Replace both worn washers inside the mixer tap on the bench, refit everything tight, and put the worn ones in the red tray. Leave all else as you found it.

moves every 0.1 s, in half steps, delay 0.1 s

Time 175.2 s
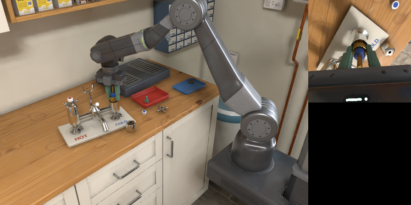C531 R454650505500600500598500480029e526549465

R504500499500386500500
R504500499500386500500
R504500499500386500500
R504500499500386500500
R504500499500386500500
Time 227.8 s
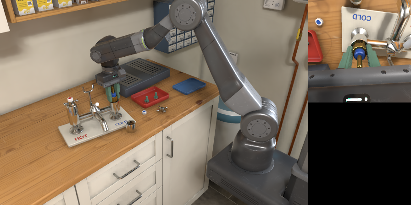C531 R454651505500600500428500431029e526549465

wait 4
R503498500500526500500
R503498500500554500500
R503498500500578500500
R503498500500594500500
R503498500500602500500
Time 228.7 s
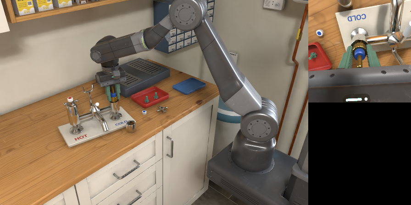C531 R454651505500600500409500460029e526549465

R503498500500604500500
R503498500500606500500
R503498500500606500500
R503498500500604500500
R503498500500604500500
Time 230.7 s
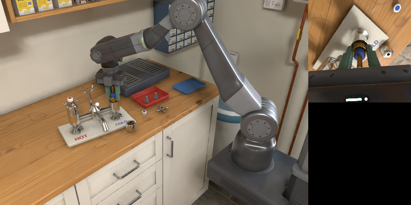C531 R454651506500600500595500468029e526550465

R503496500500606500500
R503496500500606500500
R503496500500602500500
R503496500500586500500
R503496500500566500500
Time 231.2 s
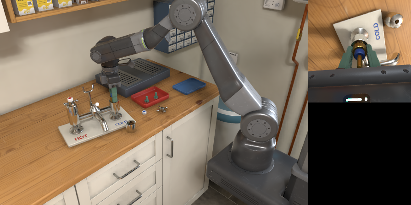C531 R454651505500600500528500404029e526550465

R503496500500536500500
R503496500500512500500
hold
hold
R503496500500500500514
hold
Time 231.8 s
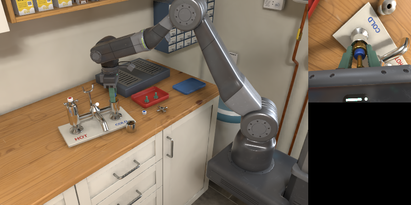C531 R454651505500600500497500400029e526550465

hold
hold
R502498499500486500500
R502498499500460500500
R503498500500432500500
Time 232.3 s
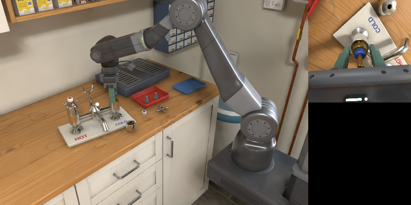C531 R454651506500600500501500400043e526549465

R503500500500406500500
R503500500500392500500
R503498498500388500500
R504498499500388500500
R503498500500388500500
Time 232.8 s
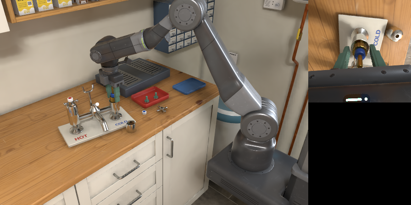C531 R454651505500600500576500435043e526550465

R503498500500388500500
R503498500500386500500
R503498500500386500500
R503498500500388500500
R502498499500388500500
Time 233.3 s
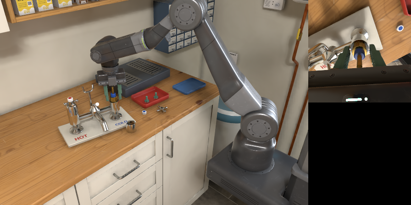C531 R454651506500600501594500533043e526549465

R502498499499388498500
R503498500499388498500
R503498500500388500500
R504498499500386500500
R503498498500386500500
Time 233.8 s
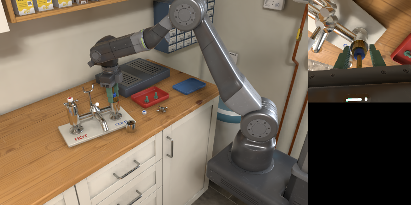C531 R454651506500600500520500598043e526550465

R503498500500388500500
R503498500500388500500
R503498500500388500500
R502498499498388501500
R503498500498386501500
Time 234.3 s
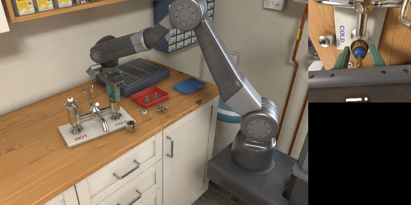C531 R454651505501600500425500566043e526550465

R503498500500386500500
R503498500501388502500
R502498499501388502500
R503498500500398500500
R503498500500418500500
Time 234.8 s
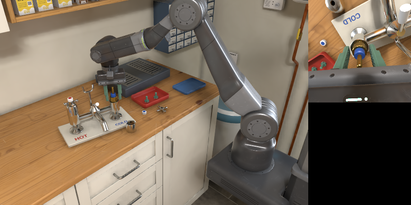C531 R454651505500600500405500468043e526549465

R503498500500446500500
R504498499500474500500
hold
hold
R502498499500502500460
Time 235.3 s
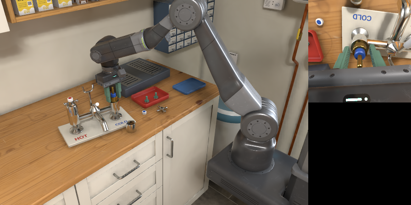C531 R454651505500600500428500431043e526549465

R502498499500502500460
R503498500500500500460
hold
hold
hold
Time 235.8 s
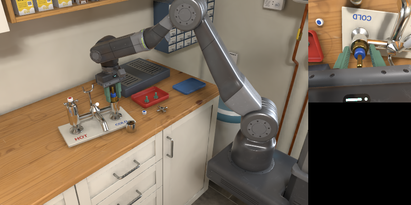C531 R454651505501600500428501431040e526550465

R503498500500500500471
hold
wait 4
R503498500500526500500
R503498500501554502500
R503498500501580502500
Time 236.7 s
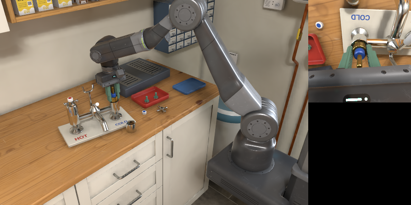C531 R454651505500600500419500441029e526550465

R503498500500596500500
R503498500500604500500
R503498500501608502500
R503498500501608502500
R503498500500606500500
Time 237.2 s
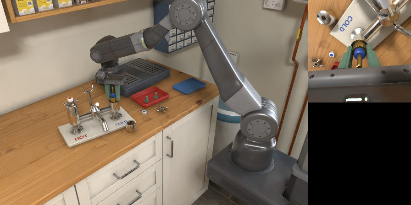C531 R454651505500600500404500528029e526550465

R503498500500606500500
R503498500500608500500
R503498500500608500500
R503498500500608500500
R503498500500608500500
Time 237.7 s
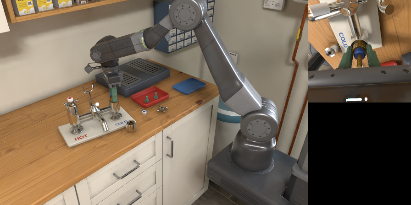C531 R454651505500600500471500596029e526550465

R503498500500606500500
R503498500500606500500
R503498500500608500500
R503498500500608500500
R503498500500608500500
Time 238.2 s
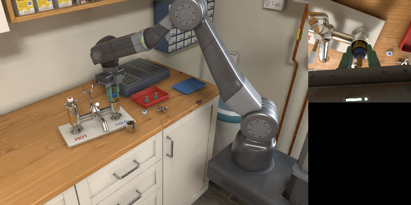C531 R454651505500600500564500576029e526549465

R503498500500606500500
R503498500500606500500
R503498500500608500500
R503498500500604500500
R503498500500588500500
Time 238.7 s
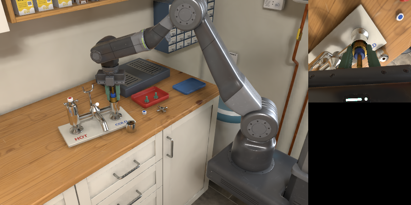C531 R454651505500600500599500488029e526549465

R503498500500570500500
R503496500500550500500
R503496500500538500500
R503496500500532500500
R503496500500530500500
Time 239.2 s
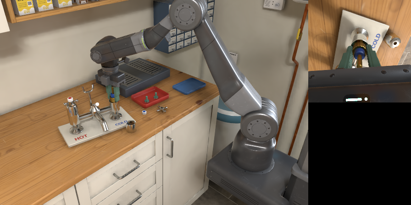C531 R454651505500600500580500440029e526549465

hold
R502498499500510500500
hold
hold
R503498500498506501517
hold
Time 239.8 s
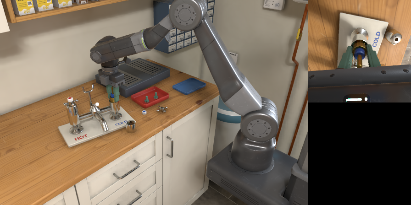C531 R454651506500600500575500433030e526550465

R503498500500504500500
hold
hold
hold
R502494499500498500500
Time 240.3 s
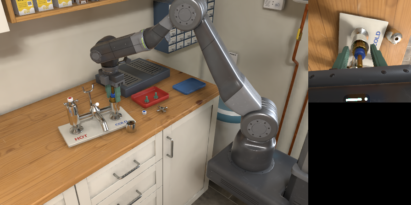C531 R454651506500600500573500432047e526550465

R502482499500484500500
R503466500500470500500
R504448499500462500500
R504434499500460500500
R504426499500460500500
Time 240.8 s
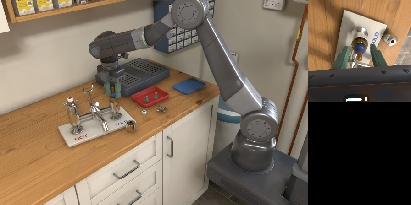C531 R454644505500600500585500447047e528548464

R506428495500462500515
R515442486500462500500
R526464475500462500500
R541496461500460500500
R552522450500460500500
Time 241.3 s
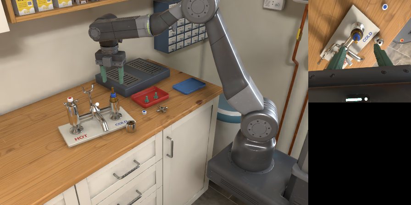C531 R457629503500600500598500481062e535543461

R554544446500462500500
R553558447499462498500
R546572455499462498500
R538578464498462501500
R527582476498462501500
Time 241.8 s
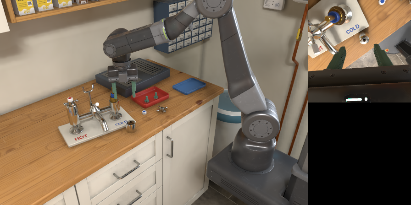C531 R469641489500600500599499517062e543538455

R518578484500460500500
R508560491500460500500
R505538496500464500500
R503518500500478500500
hold
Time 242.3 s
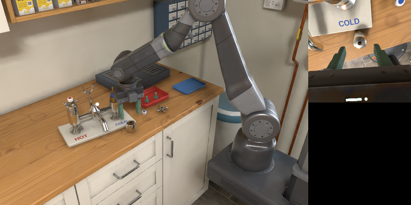C531 R473659485500600500586500551062e537541455

R503498500
hold
R503500500
R503514500
R503532500
R503546500
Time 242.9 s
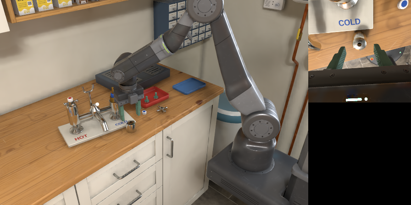C531 R473661485500600500584500554062e536542455

R503552500
R503542500
R502526499
R502510499
hold
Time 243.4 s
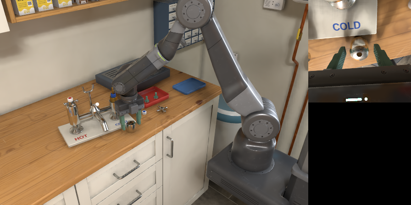C531 R473673485500600500584500554062e529546457

R503500500
R503500500500500500460
R503498500500500500460
R503498500500500500460
hold
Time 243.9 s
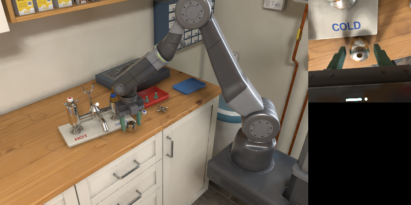C531 R473673485501600500584500554054e529546457

R503498500501500502460
R503498500501500502490
R503498500500500500490
R502498499500500500490
hold
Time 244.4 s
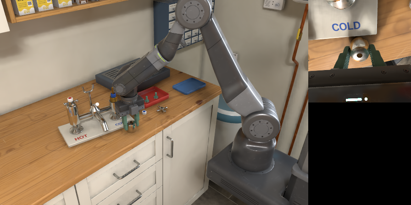C531 R473673485500600500584500554042e529546457

hold
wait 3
R503482500500496500500
R503460500500490500500
R501434502498488501500
R498414507498488501500
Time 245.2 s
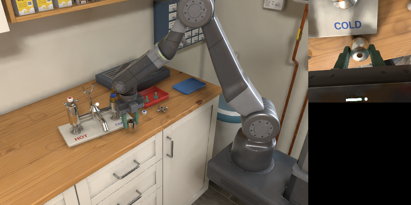C531 R473669485500600500582500557042e531544456

R491402512500488500500
R486400518502488499500
R477404525500490500500
R467410536500490500500
R458422547500488500500
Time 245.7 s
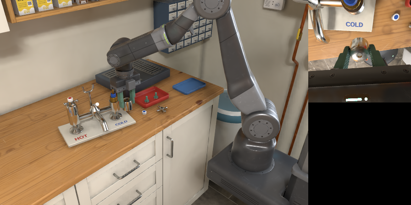C531 R469645489500600500576500565042e542539455

R451434555500488500500
R449448555500488500500
R455462550500488500500
R468486534500488500500
R483504521500490500500
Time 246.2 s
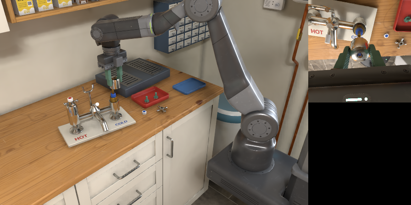C531 R457629503500600500568500573042e535543461

R493506508
R501500502501498502500
hold
hold
R501516502
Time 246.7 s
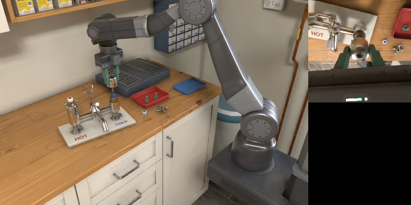C531 R454629505500600500565500576042e532545463

R500536500
R502548499
R503550498500502500500
R504540499500510500500
R503528500500520500500
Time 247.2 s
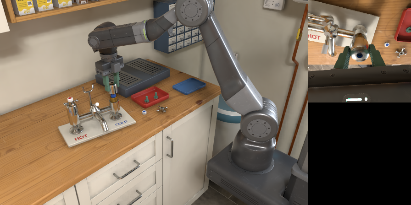C531 R454639505500600500565500576042e530547464

R503522500501526502500
R503524500500528500500
R503524500500528500500
R503522500500526500500
hold
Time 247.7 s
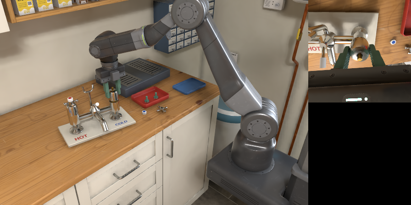C531 R454647506501600500580499559042e527549464

R504502499498504501500
hold
R503500500
R503500500500500500520
hold
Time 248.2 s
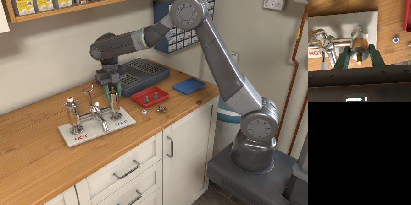C531 R454648506500600500584500554042e527549465

hold
hold
hold
hold
R503494498
R502478499
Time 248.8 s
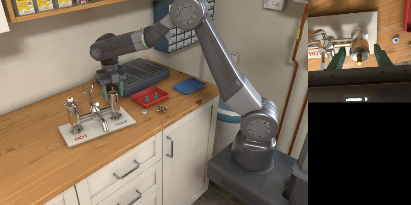C531 R454648506500600500584500554062e527549465

R503458500
R507434502
R516420505500500500515
R539428511
R563450520
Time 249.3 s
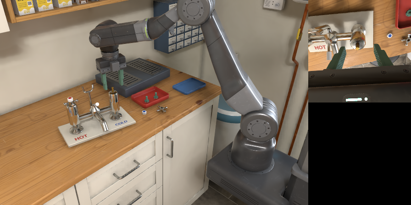C531 R456634506500600500584500554062e531545463

R586484527
R600512532
R601530533
R598540533
R596550530
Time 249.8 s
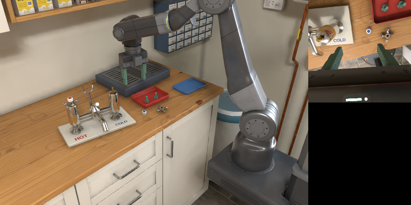C531 R479634514500600499584500554077e546538464

R592558528
R584566527
R574576524
R559584518
R545586513
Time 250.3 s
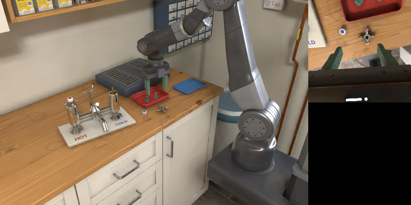C531 R502653521500600499584500554077e552536468

R526570508
R511548501
R504522499
hold
R502498499
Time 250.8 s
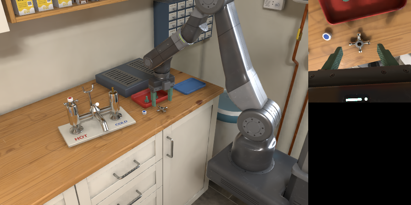C531 R506666522500600500584500554077e547540474

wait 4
R500500497
hold
hold
hold
R502510499
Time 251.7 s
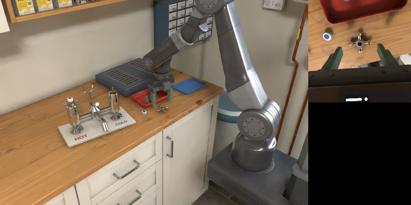C531 R506666522500600500584500554077e547540474

R502522499
R502534499
R503536500
R503530500
R502520499
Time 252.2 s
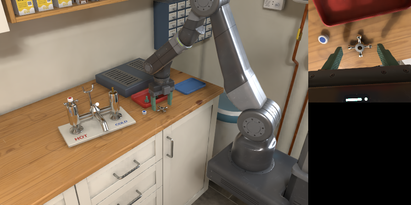C531 R506673522500600500584500554077e543543476

R502508499
R502502499
hold
R502498499500500500460
R502498499500500500460
R502498499501500502460
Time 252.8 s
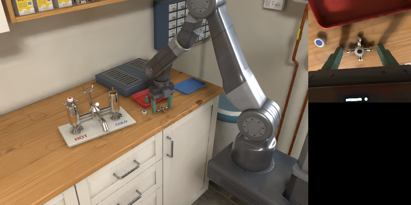C531 R506676522500600500584500554077e541544478

hold
R502498499500500500460
R502498499500500500490
R502498499500500500490
R502498499500500500490
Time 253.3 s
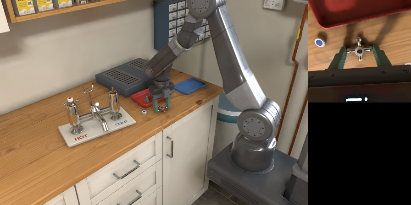C531 R506676522500600500584500554058e541544477

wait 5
R502480499
R499456498500496500500
R488428494500492500500
R473412488500490500500
R454408483500490500500
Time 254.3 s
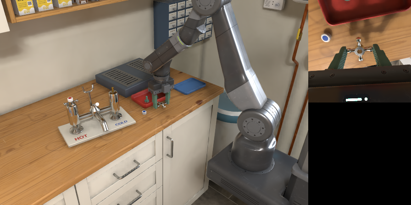C531 R505667522500600500583500556058e546541474

R439414479500490500500
R428422475500490500500
R420430471500490500500
R414438470500488500500
R411444470500488500500
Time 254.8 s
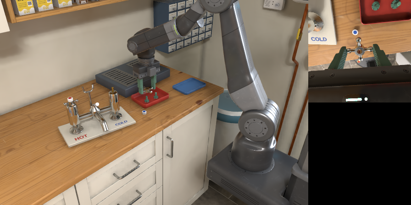C531 R488645516500600500577500564058e548538466

R408448469498490501500
R407450468498490501500
R410460468498488501500
R420474471501488502500
R444496480501490502500
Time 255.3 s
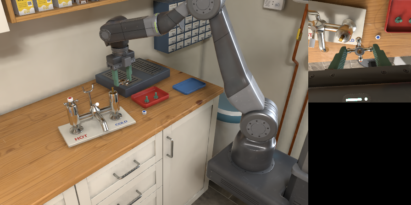C531 R463632508501600500570500572058e537542463

R470510488498490501500
R489510496498494501500
hold
hold
hold
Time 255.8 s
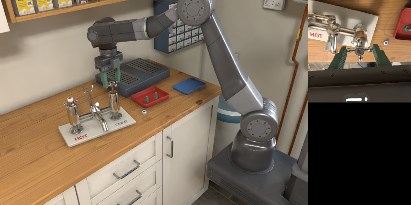C531 R454633505500600500565500576058e531546463

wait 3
R506498501
hold
R503498500
hold
hold
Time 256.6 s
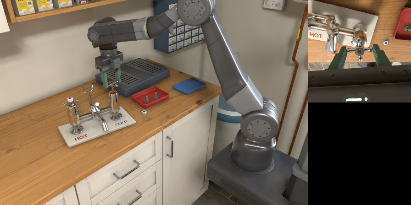C531 R454633505500600500565500576058e531545463

R503504500500508500500
R503510500500516500500
R503516500500520500500
R504516499500520500500
R504516499500520500500
R502516499501520502500
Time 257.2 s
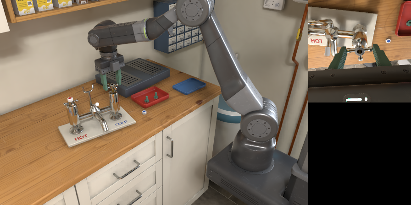C531 R454636506500600500575500567058e530546463

R502518499501520502500
R503514500500518500500
R503508500500510500500
R503500500500504500500
hold
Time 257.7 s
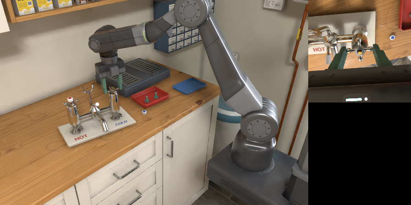C531 R454640506500600500584500554058e529547464

hold
R504500499500500500519
hold
hold
hold
hold
